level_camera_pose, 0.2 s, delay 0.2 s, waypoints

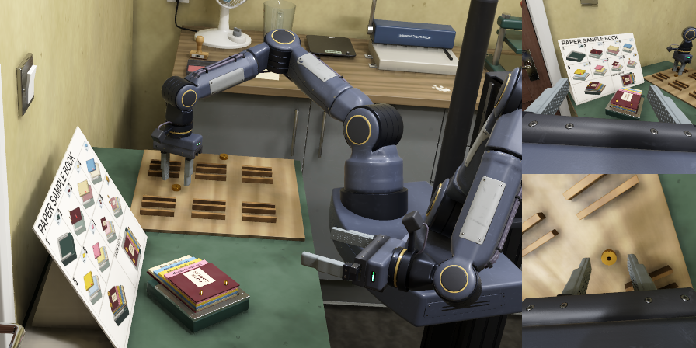R -129 923 1802, 0 100 0, -92 0 39, 50. L 165 695 1149, -88 7 47, 47 9 88, 110. Base. Camera 966, 4 44 89, 100 -9 0
R468731701500600500408500539050 L541674537412507547547509588110 B500500500

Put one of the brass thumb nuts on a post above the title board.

R468735701500600500408500539036
